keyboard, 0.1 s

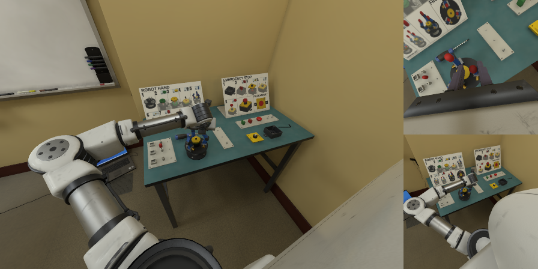R 7 417 530, 4 77 64, 100 1 -7, 31. Base. Head -26 41. Camera 1455, 0 65 76, 100 0 0

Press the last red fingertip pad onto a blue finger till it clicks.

> a13 r11 s1 i1 q1
